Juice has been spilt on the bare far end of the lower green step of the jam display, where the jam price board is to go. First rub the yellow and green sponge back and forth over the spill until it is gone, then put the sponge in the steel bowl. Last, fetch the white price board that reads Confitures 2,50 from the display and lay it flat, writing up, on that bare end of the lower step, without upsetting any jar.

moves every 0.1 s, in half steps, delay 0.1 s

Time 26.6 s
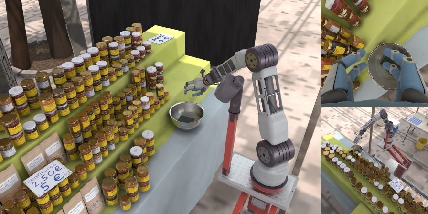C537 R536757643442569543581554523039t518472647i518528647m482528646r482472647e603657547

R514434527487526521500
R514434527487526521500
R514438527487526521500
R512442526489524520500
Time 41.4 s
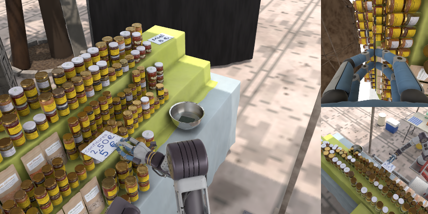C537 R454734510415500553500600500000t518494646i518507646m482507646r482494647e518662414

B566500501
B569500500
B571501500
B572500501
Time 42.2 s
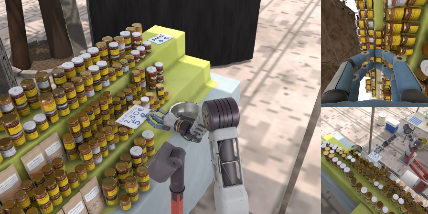C537 R484734559415500553500600500000t518494646i518507646m482507646r482494647e550662466

B576500501
B577500501
B577500500
B576500501
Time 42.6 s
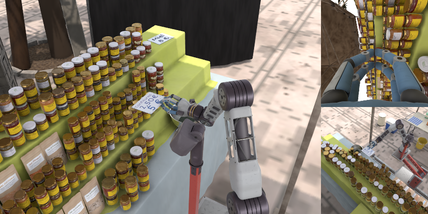C537 R502734586415500553500600500000t518494646i518507646m482507646r482494647e568662494

B575500501
B575500501
B575500500
B573500501
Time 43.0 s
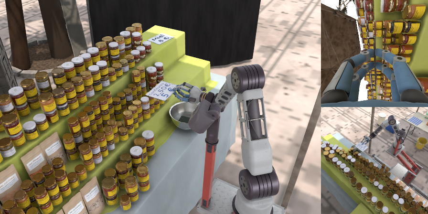C537 R519734614415500552500600500000t518494646i518507646m482507646r482494647e585662521

B571500501
B569500501
B568499501
B566499501
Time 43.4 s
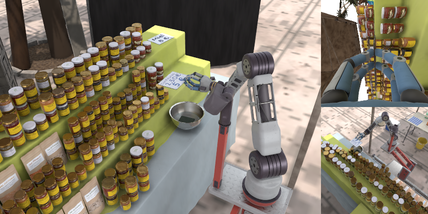C537 R534734639415500552500600500000t518494646i518507646m482507646r482494647e601662547

B564500500
B561500500
B558500501
B555500501
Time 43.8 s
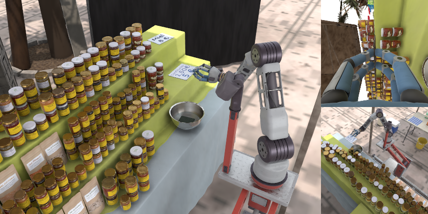C537 R550734664415500552500600500000t518494646i518507646m482507646r482494647e615662569

B552499501
B549499500
B546500500
B542500500
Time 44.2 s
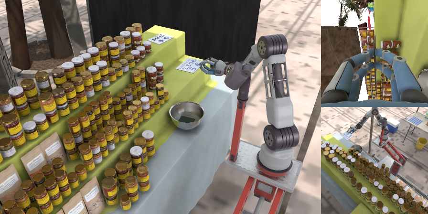C537 R560734679415500552500600500000t518494646i518507646m482507646r482494647e627662587

B538500501
B534500501
B531499500
B527499500
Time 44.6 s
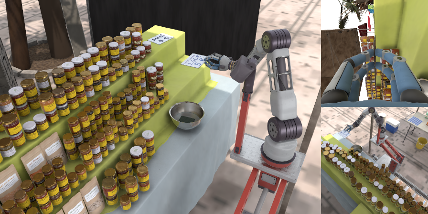C537 R568734692414500552500600500000t518494646i518507646m482507646r482494647e635662600

Rt500518490m500473483 B523500500
B519500500
B515500500
B510500500
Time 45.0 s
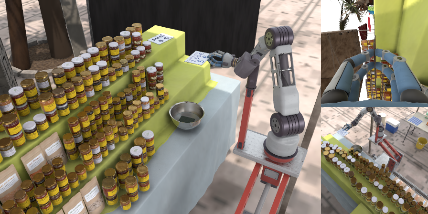C537 R572734699414500552500600500000t518494646i518507646m482507646r482494647e639662608

B506500500
hold
hold
hold
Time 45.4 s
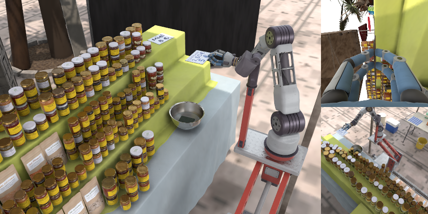C537 R573734700414500552500600500000t518494646i518507646m482507646r482494647e640662609

hold
R497516511
R492534528
R486554544500502500500
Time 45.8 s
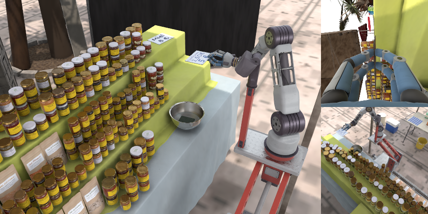C537 R572739704415500552500600500000t518494646i518507646m482507646r482494647e639665613

R485568553
R483580562500502500500
R482584564
R480588558500502500500
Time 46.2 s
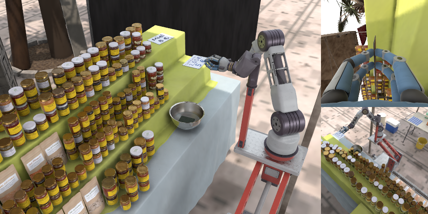C537 R568754716415500553500600500000t518494646i518507646m482507646r482494647e635678628

R480592550
R481592539500502500500
R483590532
R487574519
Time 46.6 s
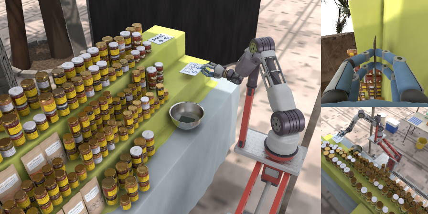C537 R564774725415500553500600500000t518494646i518507646m482507646r482494647e630695641

R490556509
R493536504
R495526504
hold
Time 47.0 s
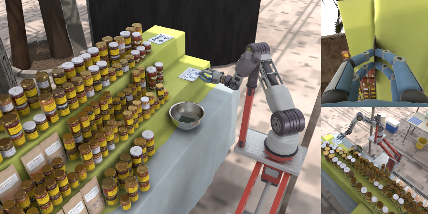C537 R562783727416500554500600500000t518494646i518507646m482507646r482494647e628703645

hold
R500500500
hold
Rt500501498i500494496m500494496r500509495
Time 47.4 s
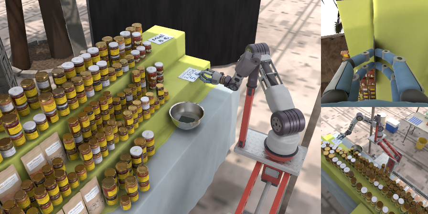C537 R562783727416500554500600500000t518494646i518507646m482507646r482494647e628703645

Rt500491500i500505500m500505500r500495500
Rt500492499i500506500m500506500
Rt500493498i500506500m500506500r500495499
Rt500488500i500508501m500508501r500495499
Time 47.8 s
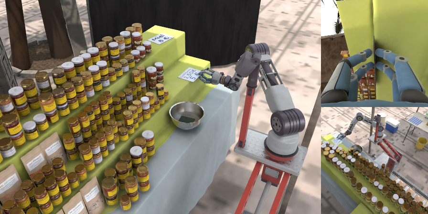C537 R562783727416500554500600500010t518486645i518512645m482512645r482490646e628703645

Rt500485502i500509502m500509502r500494500
Rt500483503i500510503m500510503r500492501
Rt500483501i500510502m500510502r500491501
Rt500487500i500509501m500509501r500492501
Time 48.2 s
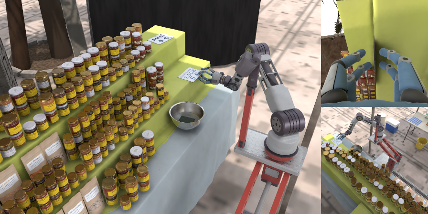C537 R562783727416500554500600500043t518465647i518523648m482524648r482480647e628703645

Ri500508500m500508500r500492500
Ri500508500m500508500r500492501
Ri500508500m500509500r500491500
Ri500509500m500509500r500491500
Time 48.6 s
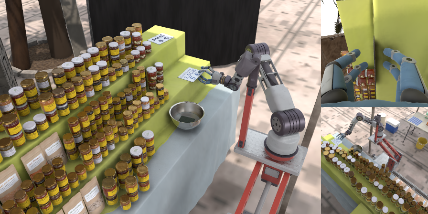C537 R562783727416500554500600500056t518460647i518531648m482532648r482473647e628703645

Ri500508500m500509500r500492500
R507502496496500495500i500508499m500508499r500491500
R514504490492500488500i500508499m500508499r500492500
R518504484487500479500i500508499m500508499
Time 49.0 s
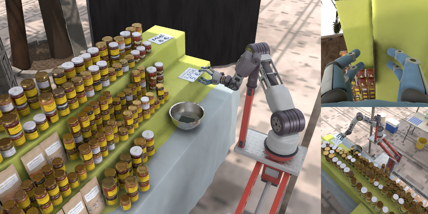C537 R564784726416505554504600497065t518459647i518541648m482542648r482463647e629701644

R521506479484500474500i500507499m500506499
R520506477481500472500
R513508475481500472500
R508510470481500470500
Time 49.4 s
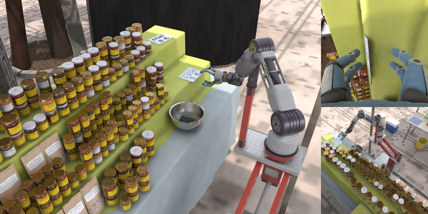C537 R568786721419528551524596485072t518459647i518547647m482547647r482460647e631690638

R503510468481500470500
R498512467483500472500
R495512470484500474500
R497510476487500479500
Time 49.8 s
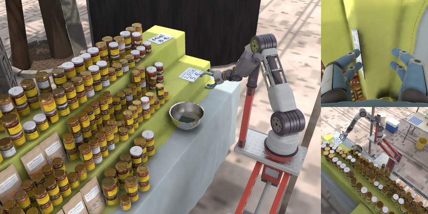C537 R568789714427550546542586473072t518459647i518548647m482548647r482460647e630682631

R495506485492500486500
R489504497493500492500
R482500510497500497500
R477498515
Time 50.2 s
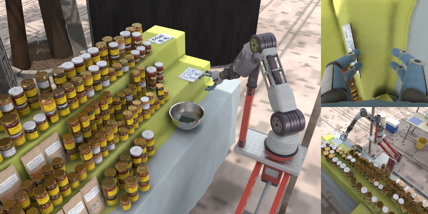C537 R565790713431558544548582469072t518459647i518548647m482548647r482460647e628681629

R474498516
R475498514
R481496514
R490496507
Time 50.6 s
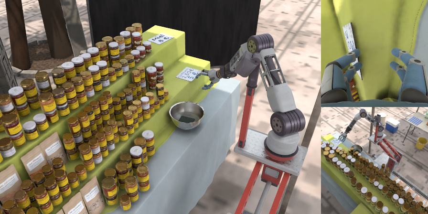C537 R561790716431558544548582469072t518459647i518548647m482548647r482460647e625683630

hold
hold
hold
R499500502
